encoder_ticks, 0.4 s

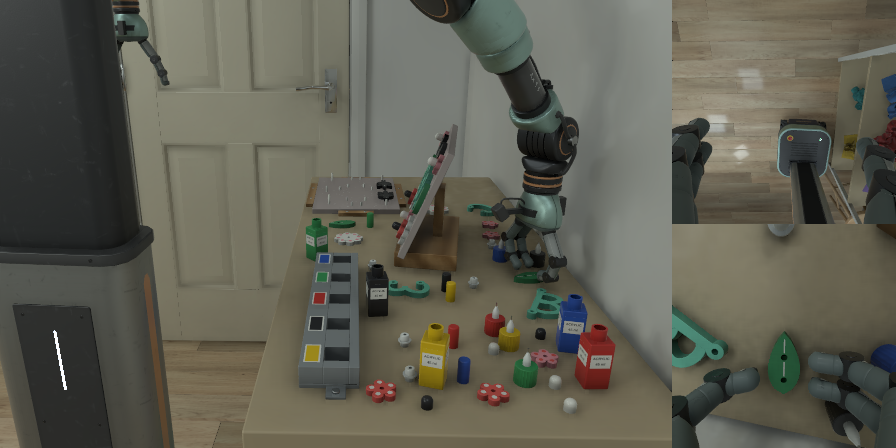R joints -30 53 51 82 -44 -68, 131 -670 11, 0 0 -100, 92 38 0, 38, tips 0 -28 129, 12 27 131, -12 27 131. L joints 35 -7 79 -6 -115 91, 579 187 286, 0 0 -100, 0 -100 0, 126, tips 0 75 145, 12 -74 147, -12 -74 147. Torso joints 930. Base. Camera -797 -427 420, 94 9 -33, 9 -100 0
1707,2648,2631,2982,1549,1272,38,0,-28,129,12,27,131,-12,27,131,2449,1970,2951,1978,743,3088,126,0,75,145,12,-74,147,-12,-74,147,930,0,0,2048

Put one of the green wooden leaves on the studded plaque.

1745,2623,2587,2967,1547,1240,38,0,-28,130,12,27,131,-12,27,131,2449,1970,2951,1977,743,3088,126,0,75,145,12,-74,147,-12,-74,147,930,0,0,2048
